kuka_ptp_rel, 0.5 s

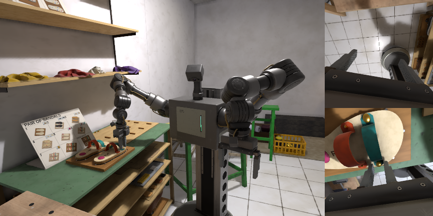R joints -43 139 42 129 -59 18 59, 421 -319 65, 0 0 -100, -95 -32 0, 26. L joints -25 137 29 105 -72 39 134, 456 439 191, 0 0 -100, 0 -100 0, 110. Torso joints 612. Base. Camera 1094 709 568, -70 -68 -22, -69 72 -5

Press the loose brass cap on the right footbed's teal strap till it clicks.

R: PTP_REL {A1 0.47, A2 0.10, A3 0.06, A4 -0.11, A5 -0.12, A6 0.59, A7 -0.51}
R: GRIP(0.0)
L: PTP_REL {A1 -0.05, A2 0.03, A3 0.01, A4 -0.05, A5 0.01, A6 0.01, A7 -0.01}
